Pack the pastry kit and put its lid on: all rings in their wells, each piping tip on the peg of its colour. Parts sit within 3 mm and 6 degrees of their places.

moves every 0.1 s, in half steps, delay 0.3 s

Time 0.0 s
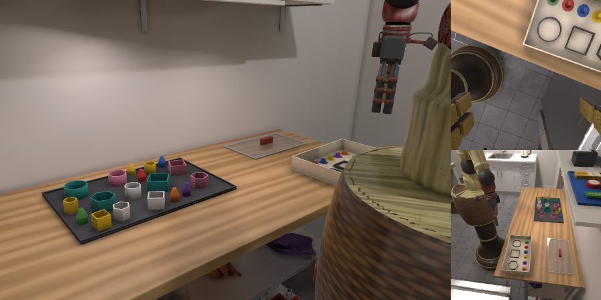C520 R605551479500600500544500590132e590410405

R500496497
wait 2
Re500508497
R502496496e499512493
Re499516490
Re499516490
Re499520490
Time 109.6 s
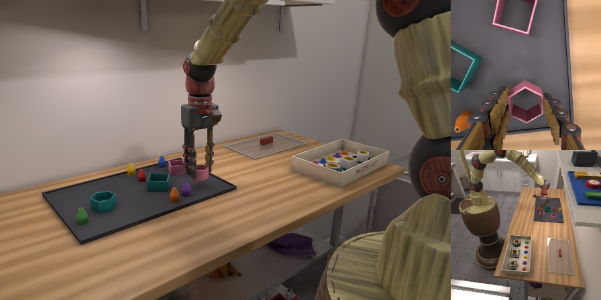C520 R485595484499600500581500558043e537467413

R598480537
R601492537500498497500
R599496536501496499500
R599496536
R601496537501498499500
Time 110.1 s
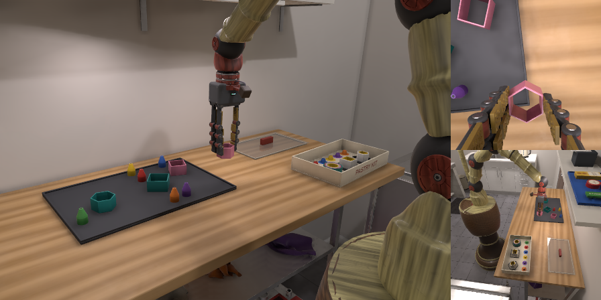C520 R505583493499600500580501559043e548460413

R601496537
R601496537501498499500
R601496537
R601496534500498497500
R599496536500498497500
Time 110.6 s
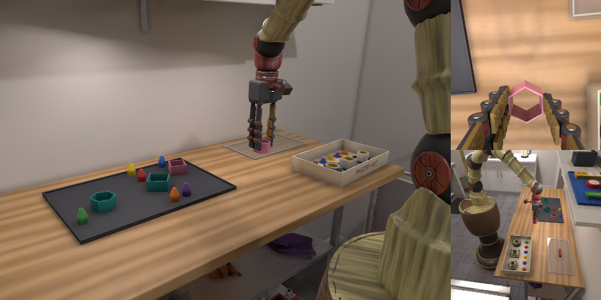C520 R532583504499600500579501561043e560460417

R599496539501498499500
R601498537501498499500
R599496536501498499500
R599496536501498499500
R601496537501498499500
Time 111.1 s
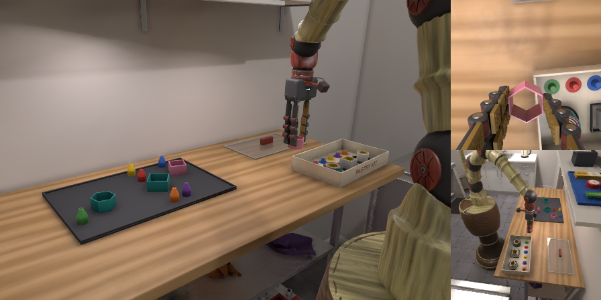C520 R560583515500600499578501563043e571463423

R601500537501498499500
R599502536501498499500
R599504536501498499500
R599506536501498499500
R591510533501498499500
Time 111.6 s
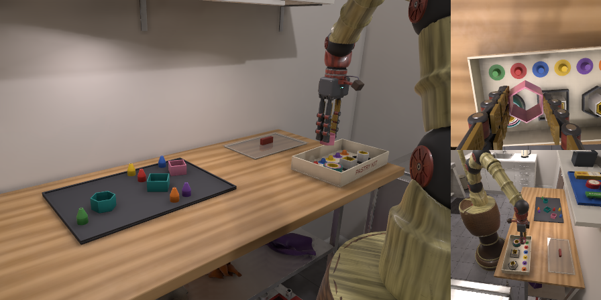C520 R587583526500600500576501565043e583468431

R580512529501498499500
R563516520501498499500
R548516516
R532512511
R521510505
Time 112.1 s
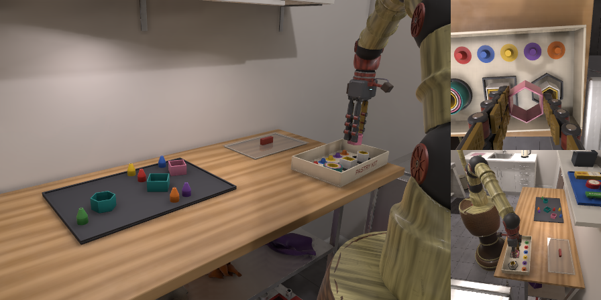C520 R611586535500600499575501566043e595478440

hold
R503498497
hold
R500498497
hold
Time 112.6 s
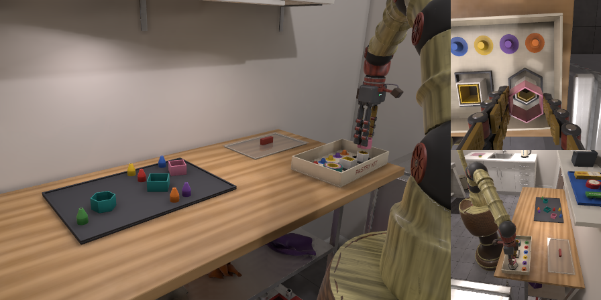C520 R621590539500600500575500567043e599483443

hold
R502512496500498500500
R502526496
R502530496
R500522497
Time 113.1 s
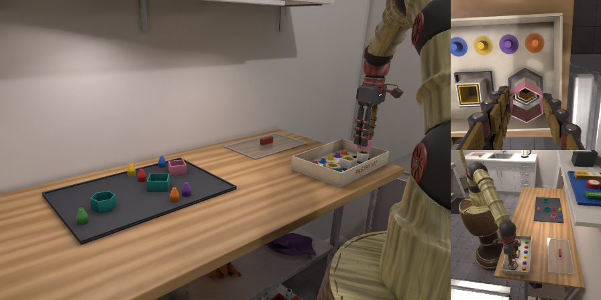C520 R621591539500600500575500567043e599484443

R500520497
R500522497
R500522497
R500518497
R502512496
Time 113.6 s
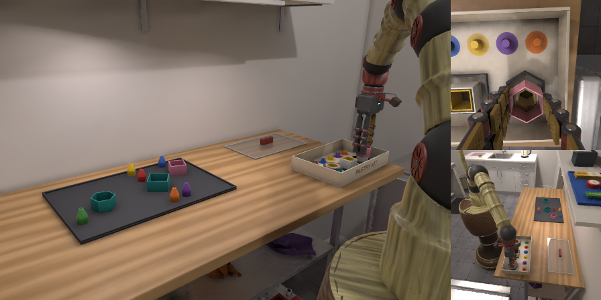C520 R621598539500600500574500567043e600487445

R502506496
hold
hold
R500500497500500500510
R500500497500500500506
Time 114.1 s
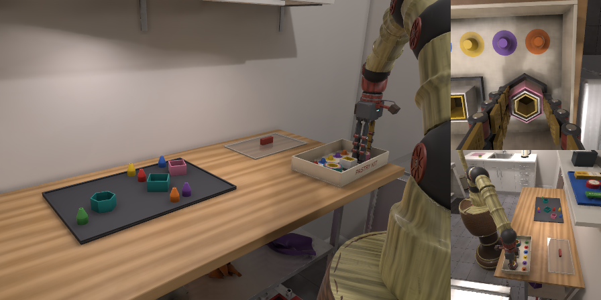C520 R621603539500600500574500567043e600489446

hold
hold
hold
hold
R502482496
R502466496
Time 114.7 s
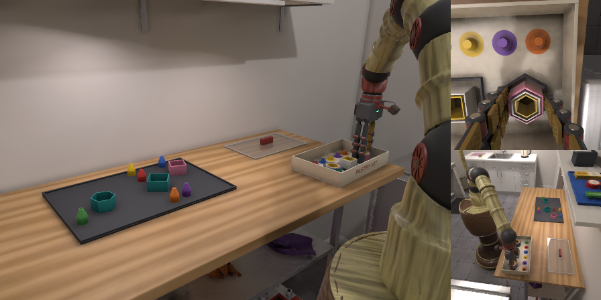C520 R621604539500600500574500567049e600490446

R493448496
R476434492501502501500
R451436489500504500505
R423454482500506500500
R403476478500508500500
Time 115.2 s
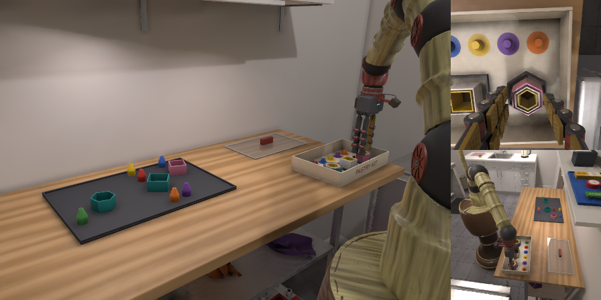C520 R620597539500600500574500567049e599486444

R397486478500508500500
R399492477499508501500
R400494476499508501500
R399496474499508501500
R398496475499508501500
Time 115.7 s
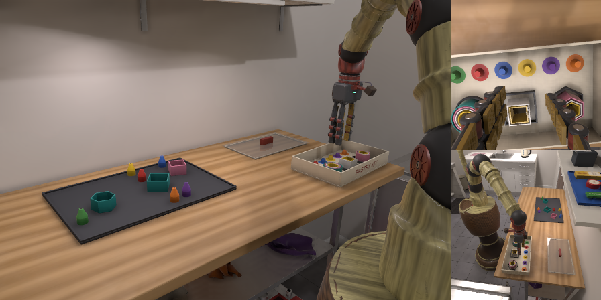C520 R596588534501600501578499562054e589476438

R399496477501508501500
R399494477501508501500
R398496475499506501500
R398496475499506501500
R399498477499508501500
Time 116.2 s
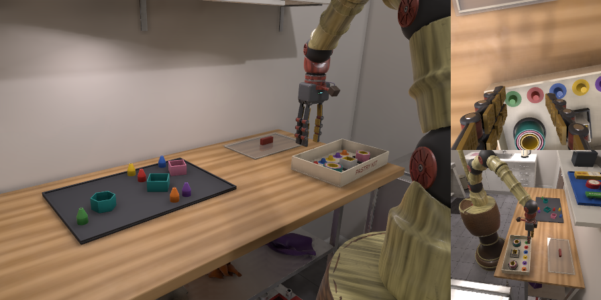C520 R571588529501600501583499556054e575472434

R399496477501508501500
R399496477501508501500
R398496475499508501500
R399496477499508501500
R399498477500508503500
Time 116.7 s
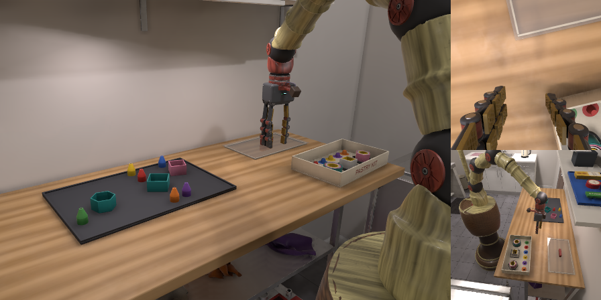C520 R543588523501600500586499550054e562470431

R399496477501508501500
R399494477501508501500
R398496475500508503500
R399500477499506501500
R399502477500506500500
